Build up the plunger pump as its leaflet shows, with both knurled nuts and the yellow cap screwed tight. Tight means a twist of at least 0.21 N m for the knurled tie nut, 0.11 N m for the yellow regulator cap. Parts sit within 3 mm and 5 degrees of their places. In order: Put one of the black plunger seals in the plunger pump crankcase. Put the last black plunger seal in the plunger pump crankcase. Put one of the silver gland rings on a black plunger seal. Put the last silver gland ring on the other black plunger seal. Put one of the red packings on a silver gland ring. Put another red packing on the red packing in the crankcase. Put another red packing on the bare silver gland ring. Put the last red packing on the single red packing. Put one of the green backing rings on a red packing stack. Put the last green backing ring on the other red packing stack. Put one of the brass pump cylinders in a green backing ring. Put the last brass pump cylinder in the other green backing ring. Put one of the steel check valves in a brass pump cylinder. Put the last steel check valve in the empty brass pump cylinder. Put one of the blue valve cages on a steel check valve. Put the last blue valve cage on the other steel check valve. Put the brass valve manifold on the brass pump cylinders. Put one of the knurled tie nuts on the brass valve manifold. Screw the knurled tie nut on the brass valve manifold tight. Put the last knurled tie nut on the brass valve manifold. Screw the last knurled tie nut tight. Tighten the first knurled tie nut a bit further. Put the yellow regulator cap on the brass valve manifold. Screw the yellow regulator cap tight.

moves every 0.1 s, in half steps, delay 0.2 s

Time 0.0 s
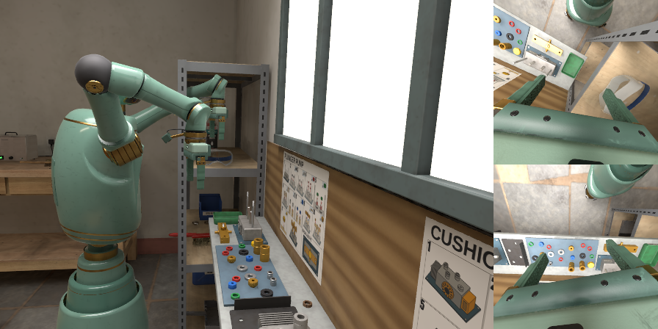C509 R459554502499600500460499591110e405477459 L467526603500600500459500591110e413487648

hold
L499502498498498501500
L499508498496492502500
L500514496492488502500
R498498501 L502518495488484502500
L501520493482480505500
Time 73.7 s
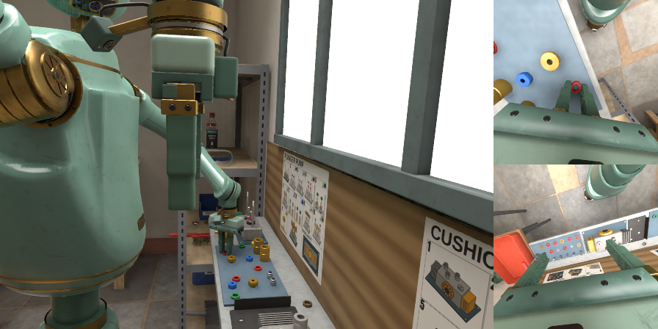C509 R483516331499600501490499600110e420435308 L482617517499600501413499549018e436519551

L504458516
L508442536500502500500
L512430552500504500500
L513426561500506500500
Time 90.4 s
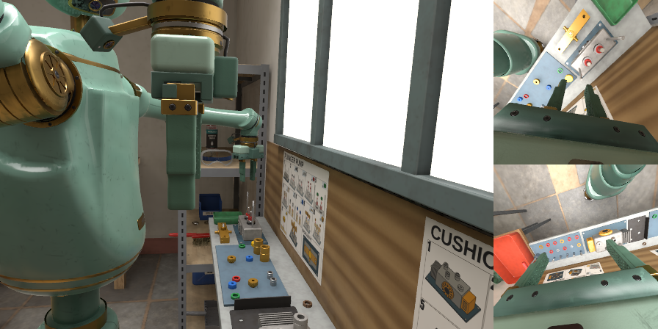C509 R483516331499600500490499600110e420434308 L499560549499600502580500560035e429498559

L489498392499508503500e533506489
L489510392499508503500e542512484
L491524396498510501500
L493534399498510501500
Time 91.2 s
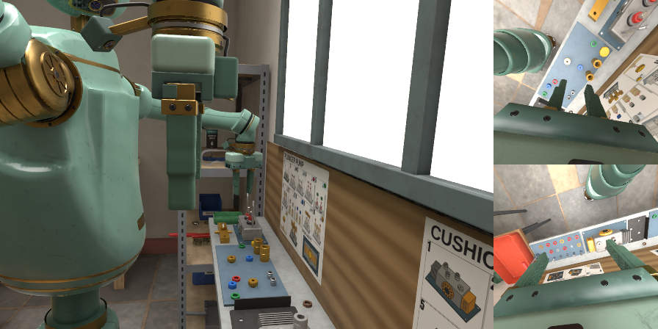C509 R483516331499600501490499600110e420434308 L496563505498600502587501549035e444502553

L493574429498510501500
L494580435500510500500
L495588441499508498500
L498592449499506498500
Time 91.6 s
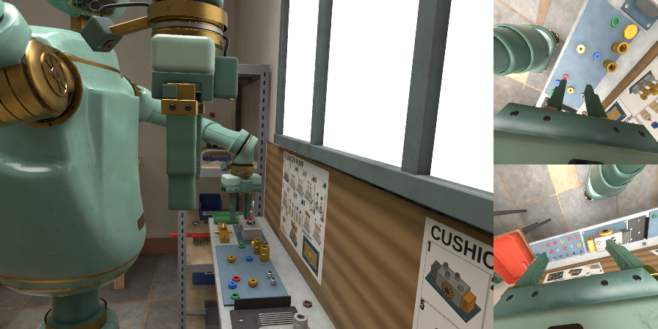C509 R483516331499600500490499600110e420434308 L494579487497600501591502542035e454512544

L497594461499504498500
L498594471499504498500
L500582484
L500558496
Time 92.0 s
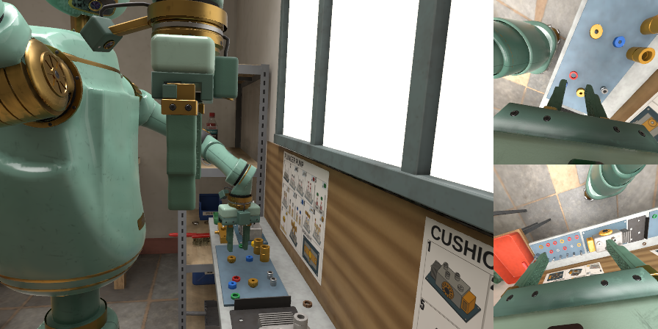C509 R483516331499600501490499600110e420434308 L493601475497600501593502538035e457528532

L501534502
hold
hold
hold
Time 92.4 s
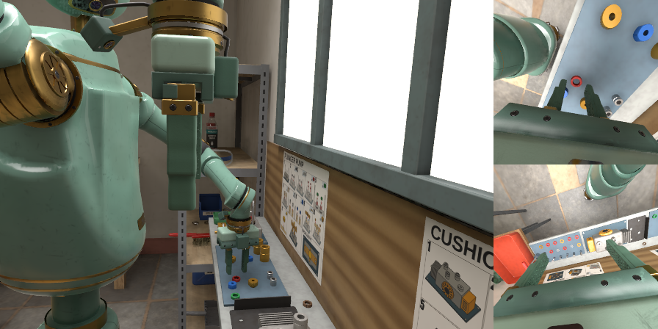C509 R483516331499600501490499600110e420434308 L493612473498600501593502537035e457532529

hold
L498500501
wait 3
L500508500
L499518503
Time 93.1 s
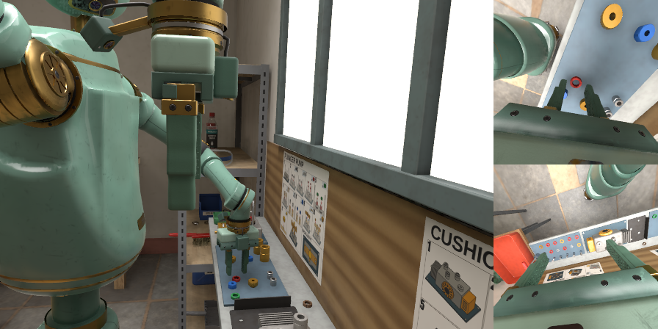C509 R483516331499600501490499600110e420434308 L493612474498600501593501537035e456532529

L499522503
L498520501
L497512499
hold
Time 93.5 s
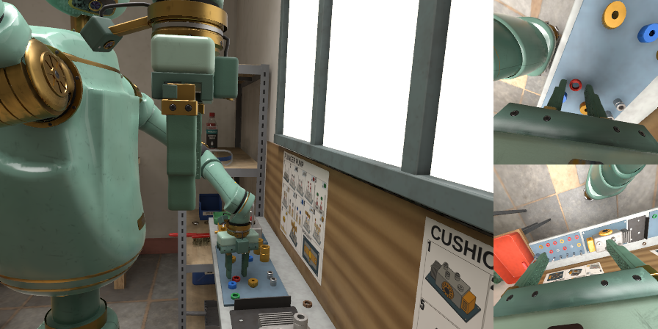C509 R483516331499600501490499600110e420434308 L493616474498600501593501537035e456533529

hold
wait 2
L501498502500500500481
hold
L500500500
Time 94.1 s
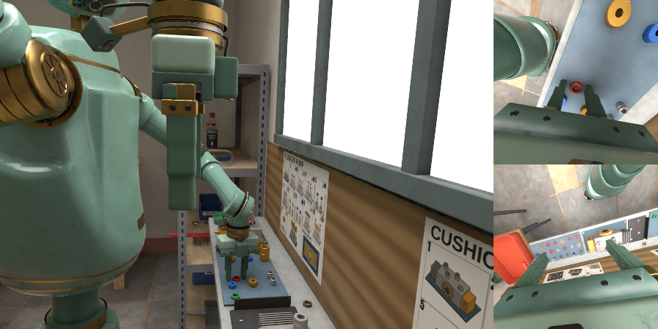C509 R483516331499600501490499600110e420434308 L493617474498600501593501537035e456534528

hold
L500500500500500500497
hold
L499490503
L499472507
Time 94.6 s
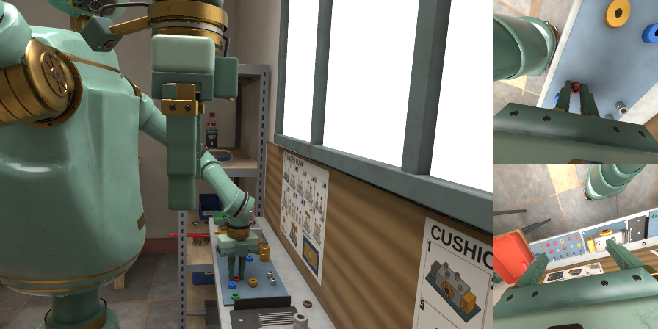C509 R483516331499600501490499600110e420434308 L493617474498600501593502537018e456534528

L499456528500498500500
L497450558500496500500
L496452582500492500500
L495458591500488500500
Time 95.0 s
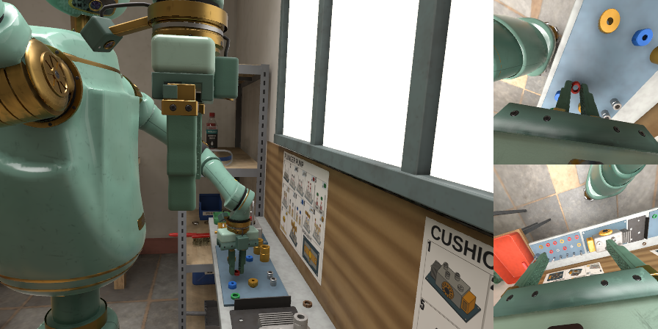C509 R484517331499600501490499600110e420434308 L493612477498600501593501537017e455531532

L494464594500484500500
L493468597500482500500
L494470599501482502500
L493472597501480502500
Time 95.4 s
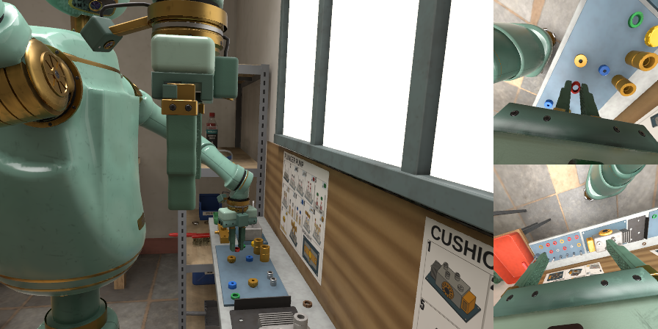C509 R483516331499600501490499600110e420434308 L492602496499600501589501545017e446522545

L496474598500480500500
L499474598500482500500
L501474599500482500500
L502476601500480500500
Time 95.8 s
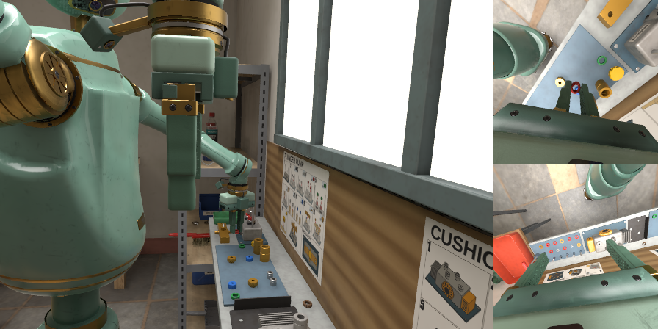C509 R483516331499600501490499600110e420434308 L491596517498600501582501558017e436514554

L507476601502480499500
L510478599503482501500
L513478600501482502500
L517480600500482500500
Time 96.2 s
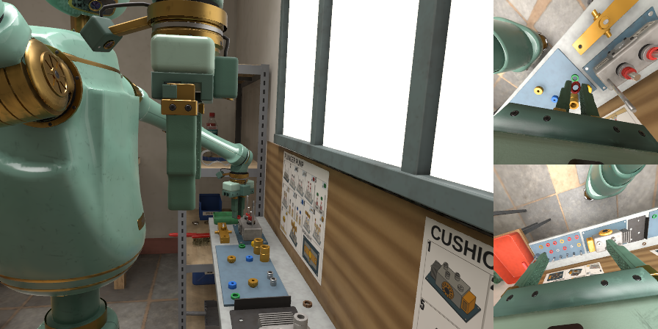C509 R483516331499600501490499600110e420434308 L492590542498600501571501570017e428507558

L524484599502484499500
L530488598502486499500
L532496585502490499500
L528508564
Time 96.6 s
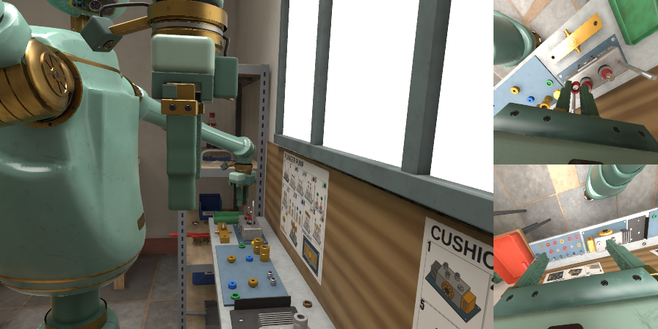C509 R483516331499600501490499600110e420434308 L495587561498600500563501578017e429506558

L519518540502498499500
L509522516
L503520501
L501510497
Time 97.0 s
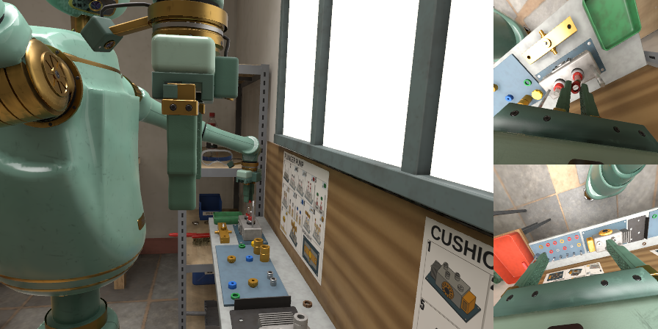C509 R484516331499600501490499599110e420434308 L501588576498600500559501581017e437509555

hold
hold
hold
hold
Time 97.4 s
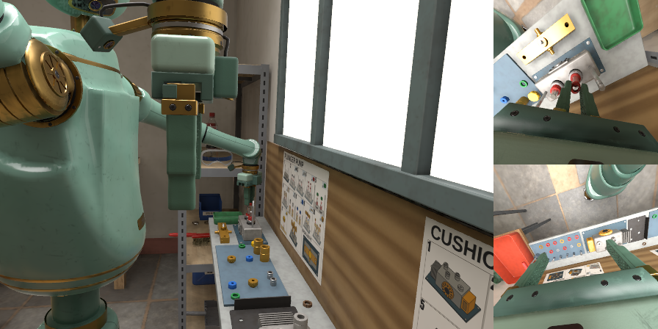C509 R483516331499600501490499600110e420434308 L501590576498600501559501581017e438511554

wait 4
L500502500
L500504500e504496500
L500508500
L499508503
L498506501
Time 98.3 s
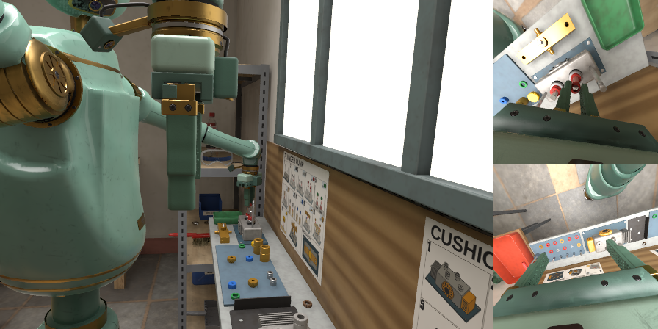C509 R483517331499600501490499600110e420434308 L501591576498600501559501581017e438511554

hold
hold
L500500500500500500505
hold
hold
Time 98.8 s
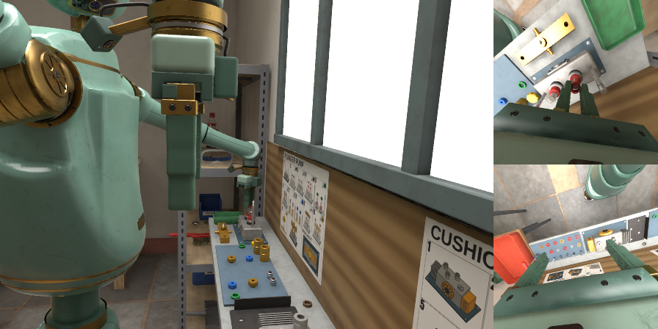C509 R483516331499600501490499600110e420434308 L501592576498600501559501581017e439511553

hold
L499502498
L499504498
L500510500
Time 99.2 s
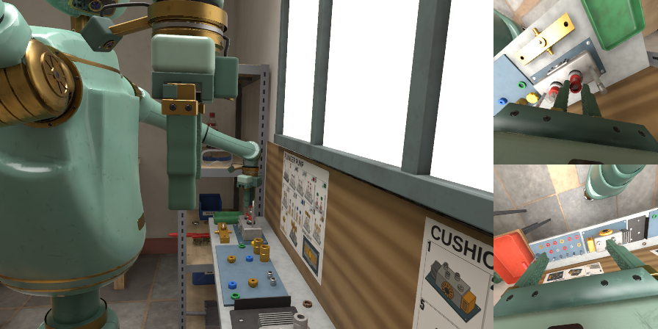C509 R483516331499600501490499600110e420434308 L501592576498600501559501581022e439511553

L500516500
L500520500
L500522500
L500520500
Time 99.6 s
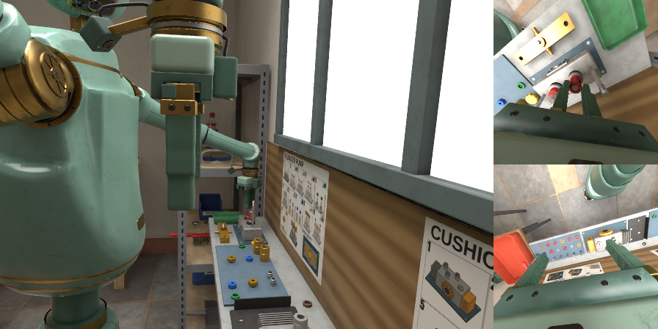C509 R483517331499600501490499600110e420434308 L501594576498600501559500581023e439512553

L500516500
L500510500
hold
hold
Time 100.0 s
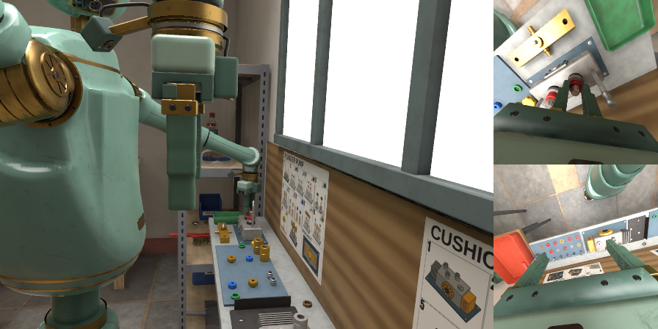C509 R483516331499600501490499600110e420434308 L501599576498600501559501581024e441514551

hold
L498500501500500500511
hold
L500498500
hold
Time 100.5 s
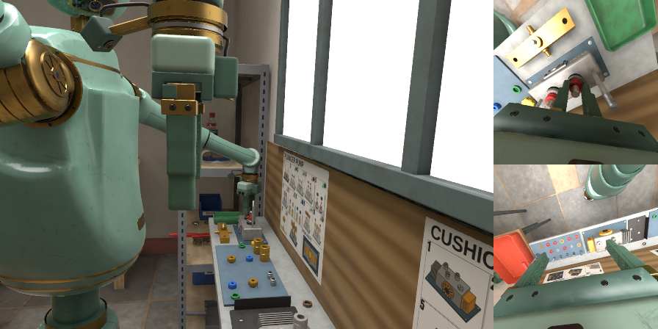C509 R483516331499600501490499600110e420434308 L501599576498600501559501581034e441515551

L500486500
L498466501
L496440493
L493414483
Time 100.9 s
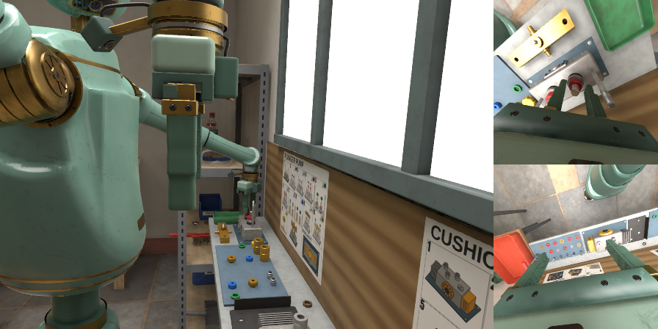C509 R484517331499600501490499600110e420434308 L501597576498600501559501581035e440514551

L486416462
L475442436
L468478415
L463512406
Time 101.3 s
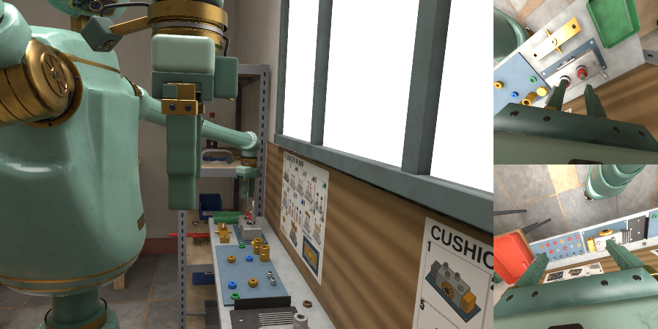C509 R483516331499600501490499600110e420434308 L499581570499600501559500581035e433506557

L466534403498498501500
L471548404
L485560408e516522491
L500570416e536532483
